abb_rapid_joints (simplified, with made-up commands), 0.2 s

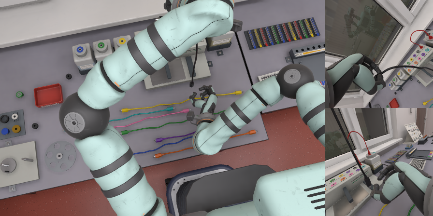R joints 91 12 -104 104 147 147 -35, 465 34 871, 77 35 -53, 42 -91 1, 6, tips 15 26 90, 15 52 92, 6 37 62. L joints 112 48 -55 91 126 -144 111, 532 117 1225, 0 25 -97, -100 -1 -1, 0, tips 14 -31 90, 16 -46 92, 6 -38 53. Torso joints 224. Base. Camera 191 215 1801, 25 -6 -97, -22 -98 0
T_ROB_R: MoveAbsJ [90.6,11.6,-103.9,104.1,146.9,147.1,-34.7], v10, fine, tool0;
T_ROB_R: g_MoveTo 5.6;
T_ROB_R: Set_thumb [14.7,26.4,90.1];
T_ROB_R: Set_index [15.1,52.3,91.5];
T_ROB_R: Set_middle [5.5,36.8,62.1];
T_ROB_L: MoveAbsJ [112.1,48.1,-55.4,91.1,126.2,-144.2,111.0], v10, fine, tool0;
T_ROB_L: g_MoveTo 0.0;
T_ROB_L: Set_thumb [13.7,-31.0,90.3];
T_ROB_L: Set_index [15.9,-45.6,92.1];
T_ROB_L: Set_middle [5.6,-37.8,53.2];
Set_torso [223.8];
Set_base [0.0,0.0,0.0];

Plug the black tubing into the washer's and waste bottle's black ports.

T_ROB_R: MoveAbsJ [90.4,11.7,-103.8,103.9,146.8,146.8,-34.7], v10, fine, tool0;
T_ROB_R: g_MoveTo 5.0;
T_ROB_R: Set_thumb [14.7,27.3,90.1];
T_ROB_R: Set_index [14.6,51.5,91.7];
T_ROB_R: Set_middle [5.5,36.9,62.1];
T_ROB_L: MoveAbsJ [112.3,47.9,-55.6,91.1,126.2,-144.0,111.3], v20, fine, tool0;
T_ROB_L: Set_thumb [14.8,-35.6,88.1];
T_ROB_L: Set_index [16.6,-40.8,89.8];
T_ROB_L: Set_middle [5.6,-37.8,53.3];
Set_base [0.0,-0.1,0.0];
